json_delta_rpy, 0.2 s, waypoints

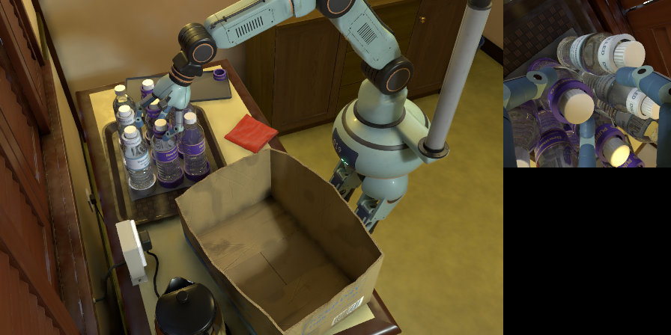R 699 -18 216, 50 -5 -86, 33 -91 25, 66, tips 0 -41 146, 35 20 146, -35 21 146. Base. Camera 847 907 1021, -28 -62 -73, -91 41 0

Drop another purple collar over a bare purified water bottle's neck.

{"arm": {"position": {"x": -0.6, "y": -0.3, "z": 1.6}, "rotation": {"roll": 0.0, "pitch": 0.0, "yaw": -0.2}, "grip": 0.47, "thumb": {"thumb_x": 0.0, "thumb_y": -0.4, "thumb_z": 0.0}, "index": {"index_x": 0.8, "index_y": 0.2, "index_z": 0.2}, "middle": {"middle_x": -1.0, "middle_y": 0.0, "middle_z": 0.0}}, "base": {"forward": 0.1, "left": 0.1, "turn_left": 0.0}}
